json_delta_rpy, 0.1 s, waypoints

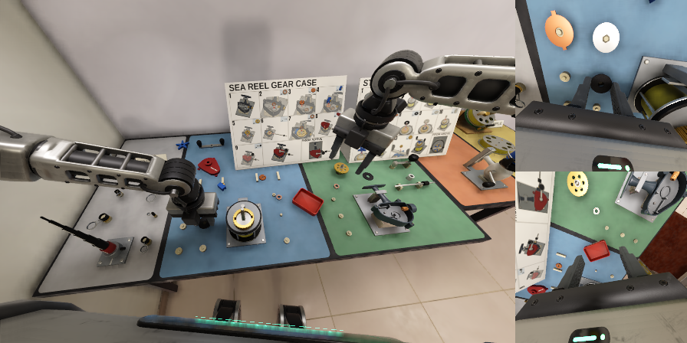R 439 -203 982, 0 0 -100, -68 -73 0, 64. L 315 177 828, 0 0 -100, 8 -100 0, 36. Base. Head 4 50. Camera 117 5 1307, 64 5 -77, 7 -100 0

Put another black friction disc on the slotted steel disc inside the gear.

{"right": {"position": {"x": -0.4, "y": 0.7, "z": -0.2}, "rotation": {"roll": -0.1, "pitch": 0.0, "yaw": -0.5}}, "left": {"position": {"x": -3.6, "y": -29.1, "z": 75.7}, "rotation": {"roll": -0.1, "pitch": -0.3, "yaw": 7.2}, "grip": 0.24}, "base": {"forward": 0.8, "left": -0.1, "turn_left": 0.0}, "head": {"pan": -0.5, "tilt": -0.2}}
